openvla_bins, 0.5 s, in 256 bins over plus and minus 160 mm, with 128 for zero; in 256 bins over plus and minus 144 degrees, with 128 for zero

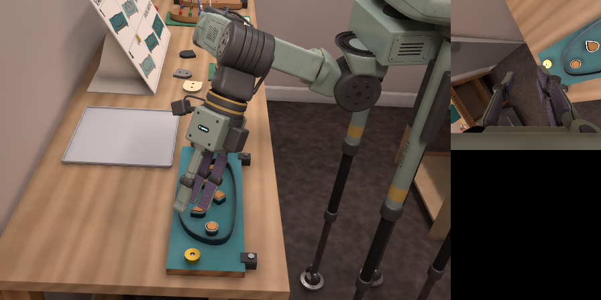R -54 76 744, -34 91 23, 44 -6 89, 43. Base. Camera 687, 6 -79 -60

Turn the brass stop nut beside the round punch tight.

done
